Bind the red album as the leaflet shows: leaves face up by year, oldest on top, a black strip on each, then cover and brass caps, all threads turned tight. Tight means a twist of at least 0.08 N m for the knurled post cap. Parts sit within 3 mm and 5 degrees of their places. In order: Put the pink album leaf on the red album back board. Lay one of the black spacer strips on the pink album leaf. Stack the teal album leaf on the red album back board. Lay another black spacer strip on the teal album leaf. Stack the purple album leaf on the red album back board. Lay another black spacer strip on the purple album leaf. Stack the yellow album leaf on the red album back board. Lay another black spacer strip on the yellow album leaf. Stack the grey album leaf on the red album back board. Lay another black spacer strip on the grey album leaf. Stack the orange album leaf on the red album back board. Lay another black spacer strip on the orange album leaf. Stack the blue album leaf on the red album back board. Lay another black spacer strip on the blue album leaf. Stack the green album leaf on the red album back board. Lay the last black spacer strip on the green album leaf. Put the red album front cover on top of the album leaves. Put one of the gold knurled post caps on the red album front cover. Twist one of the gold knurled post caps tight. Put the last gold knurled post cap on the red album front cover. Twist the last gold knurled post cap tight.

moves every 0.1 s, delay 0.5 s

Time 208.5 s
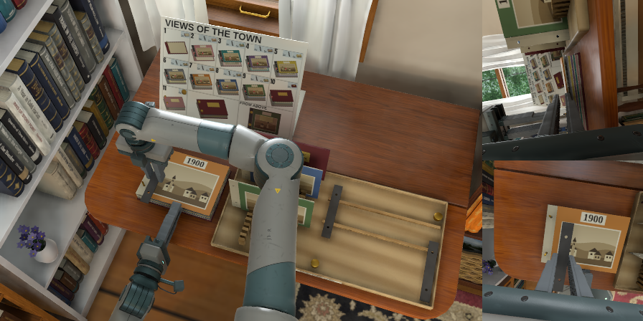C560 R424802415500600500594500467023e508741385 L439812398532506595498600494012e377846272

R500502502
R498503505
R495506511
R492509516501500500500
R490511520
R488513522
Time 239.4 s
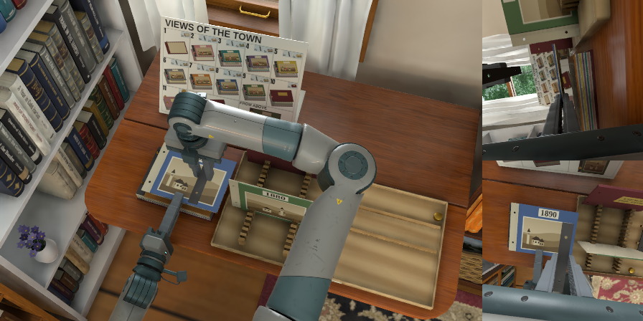C560 R457779403501600501594499467023e539729375 L441808404532500595500600500004e380844276

R470525510
R480518507
hold
R497506501
hold
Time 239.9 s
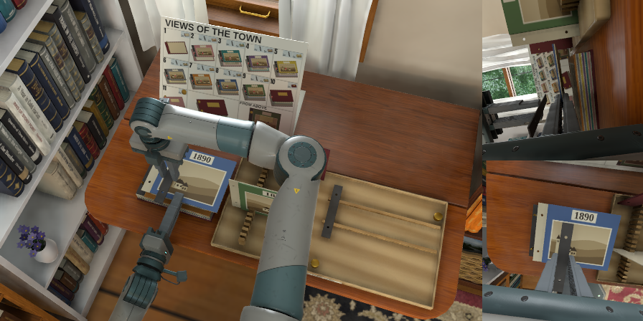C560 R431796412501600500594499467023e513737384 L441808404532500595500600500004e380844276

hold
hold
L499501500
R501500499 L496501501
L490501502
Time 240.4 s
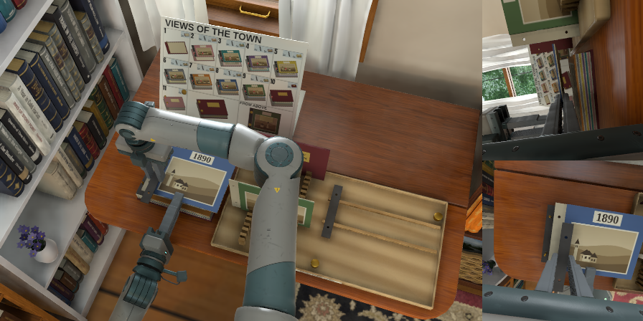C560 R424801415500600500594500467023e508740385 L441808404532500595500600500004e380844276

L487502503
L487503503
L490504503
L494505502
L498505501
L501506500
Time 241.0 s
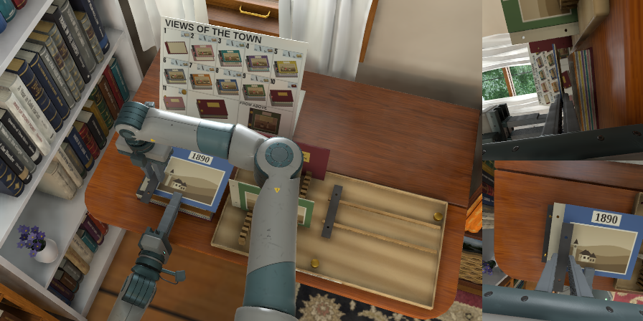C560 R424802415500600500594500467023e508740385 L439808404532500595500600500004e378844276

L502507499
L502507499
L501506499
hold
hold
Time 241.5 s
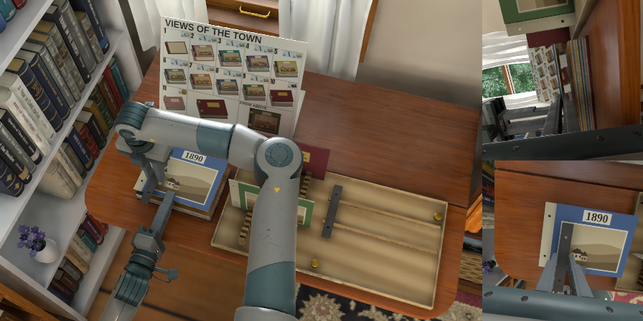C560 R424801415500600500594500467023e508740385 L435809406532500595500600501004e374844277

hold
hold
L502500500498500500500
L502499500496500501500
L501499500495500501500
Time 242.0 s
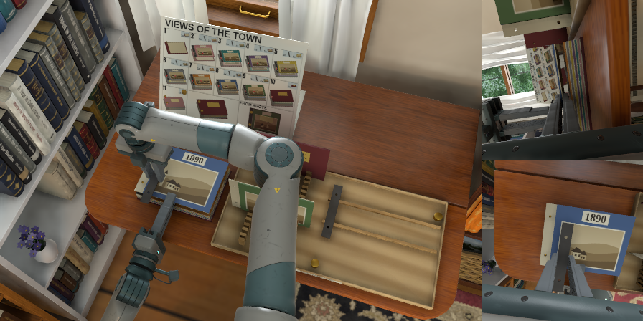C560 R424801415500600500594500467023e508740385 L435811406532500595500600500004e374844275

L501499499495500502510
L501500499497500501508
hold
L502501498
L503501496
L506501492
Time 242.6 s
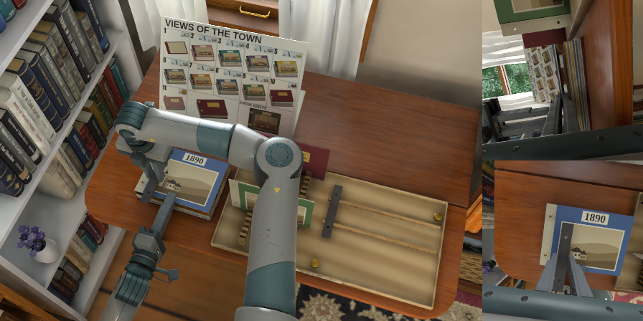C560 R424801415500600500594500467023e508740385 L435811406532503595499600497004e374844277

L508500487
L510500484
L511501482
L511501481
L510500483
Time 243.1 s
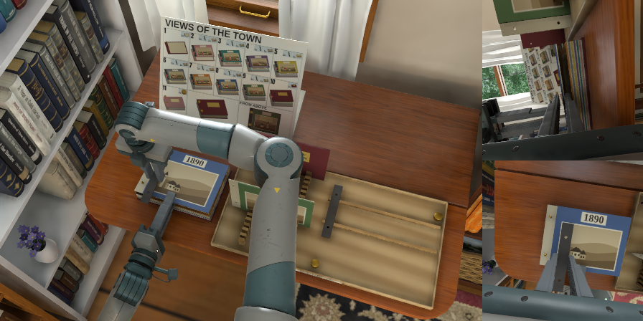C560 R424801415500600500594500467023e508740385 L435811405532506594498600494013e373843278

L508501487
L506501491
hold
hold
hold
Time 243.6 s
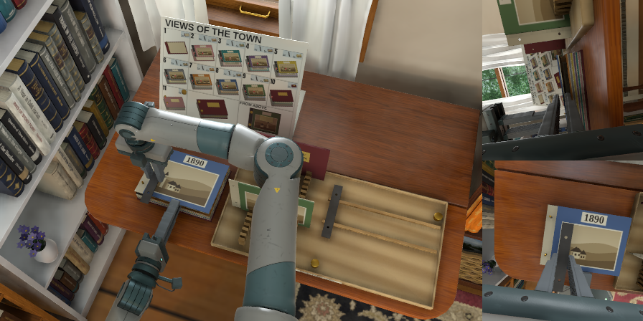C560 R424801415500600500594500467023e508740385 L439811399532506594498600494013e376845274

hold
R500502502
R498504505
R495506511
R492509516
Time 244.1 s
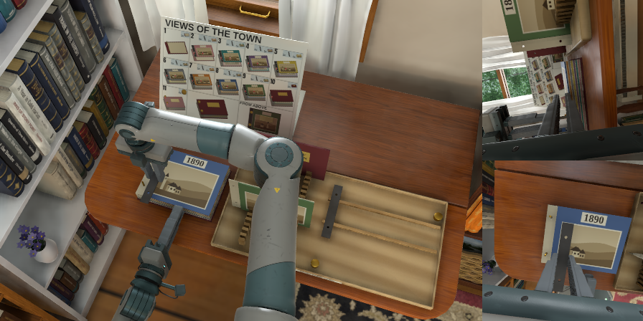C560 R424801415500600500594500467023e508740385 L440811395532506594498600494012e377846271

R490511520
R488513522
R489513522
R490513519
R493511514501501500500
R496510509
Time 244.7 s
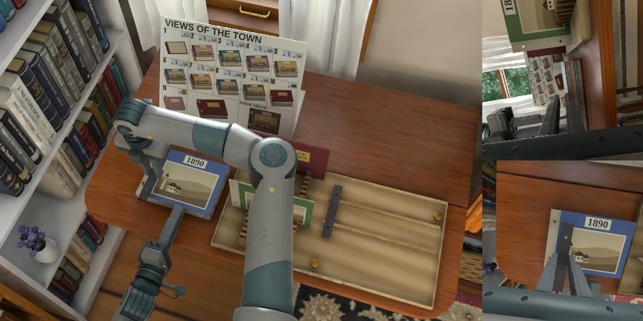C560 R422803419500600500594500467023e505741385 L440811395532506594498600494012e377846271

R499508504 L501501499
R500507501
R501507500
R501507499
R501506499
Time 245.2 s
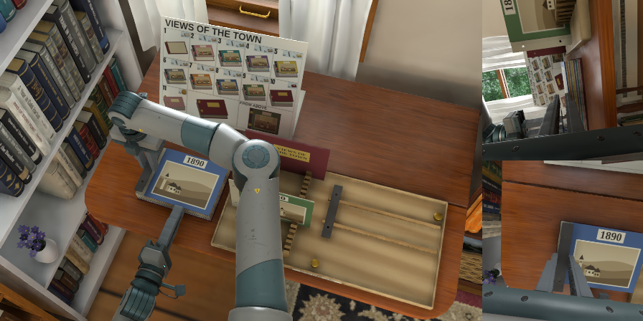C560 R418809427500600500594500466023e497743386 L440811395532506594498600494012e377846271

R501505499
hold
hold
hold
hold
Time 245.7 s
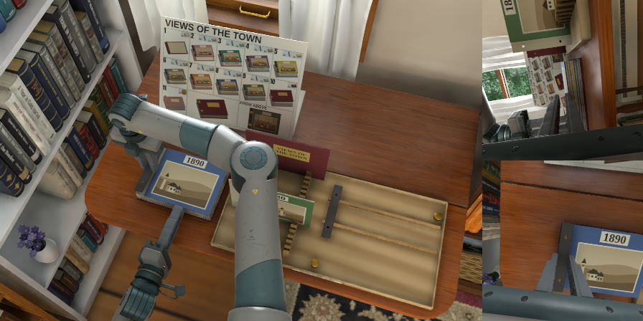C560 R417812428500600501594500466023e495745386 L440811395532506594498600494012e377846270

hold
hold
R502500499
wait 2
R502501499
R501503499
R501504499
R501505499
R501505499
R502505499500500500510
R502503499500500500506
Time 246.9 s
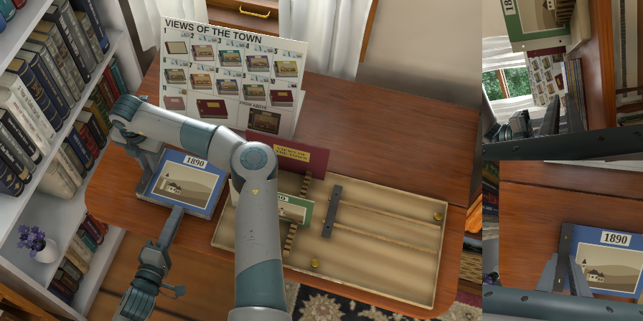C560 R417812428500600501594500466023e495745386 L440811395532506594498600494012e377846270

hold
R501501500
hold
hold
hold
